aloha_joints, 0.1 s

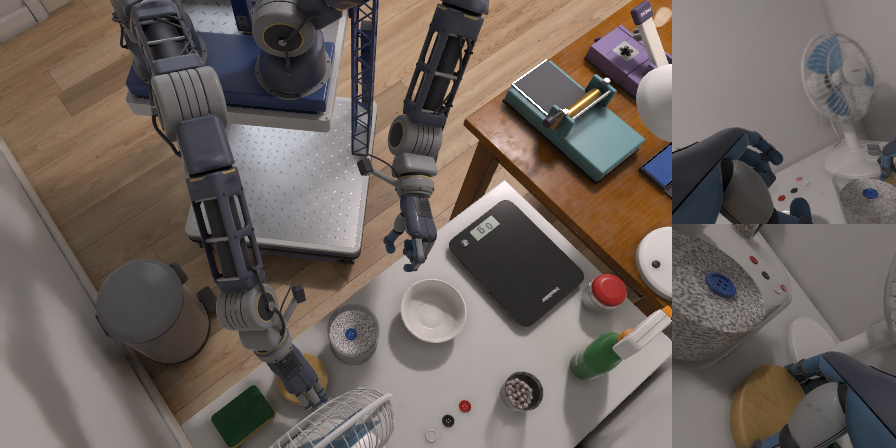R joints -33 67 -11 58 -133 -25 129, 823 249 870, 0 1 -100, 71 71 1, 81, tips 14 -11 103, 18 90 104, 3 86 105, -11 83 102. L joints -85 -52 -123 131 -37 -39 8, 637 390 1010, 69 -28 -67, -70 -52 -50, 27, tips 13 -12 90, 13 -66 92, 5 -36 62, -9 -34 55. Torso joints 560. Camera 973 353 1900, -40 -8 -91, -13 99 -3
[-1.487, -0.912, -2.154, 2.292, -0.640, -0.675, 0.145, 0.34, 0.013, -0.012, 0.090, 0.013, -0.066, 0.092, 0.005, -0.036, 0.062, -0.009, -0.034, 0.055, -0.582, 1.170, -0.195, 1.011, -2.318, -0.434, 2.255, 1.00, 0.014, -0.011, 0.103, 0.018, 0.090, 0.104, 0.003, 0.086, 0.105, -0.011, 0.083, 0.102, 0.560]

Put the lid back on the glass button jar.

[-1.435, -0.869, -2.172, 2.359, -0.574, -0.748, 0.112, 0.34, 0.013, -0.012, 0.091, 0.014, -0.067, 0.092, 0.005, -0.036, 0.062, -0.009, -0.034, 0.055, -0.584, 1.175, -0.199, 1.008, -2.320, -0.437, 2.260, 0.88, 0.011, 0.009, 0.106, 0.017, 0.076, 0.108, 0.004, 0.076, 0.105, -0.010, 0.078, 0.103, 0.560]
